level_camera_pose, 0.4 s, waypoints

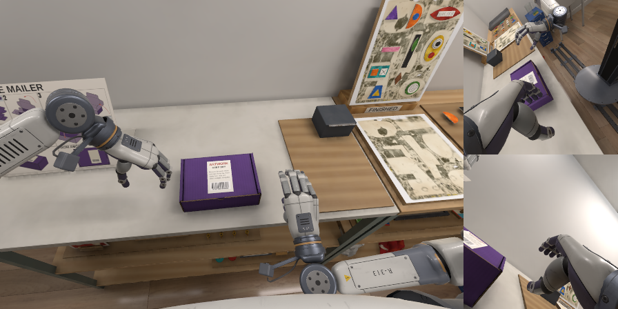R 142 518 290, -4 47 88, -12 -88 46, 70, tips 15 4 125, 21 89 125, 4 89 125, -13 90 122, -28 92 108. L -215 467 278, -16 98 -12, -98 -17 -12, 70, tips 15 -4 125, 21 -89 125, 4 -90 125, -12 -90 121, -27 -92 108. Base. Head -6 52. Camera 1501, 0 79 62, 100 0 0
R535629323496547588488412546070t500500500i500500500m500500500r500500500l500500500 L446617320484598488402483488070t500500500i500500500m500500500r500500500l500500500 B500500500 E500500

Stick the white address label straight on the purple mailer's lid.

L445616319484598488402483489071m500499500
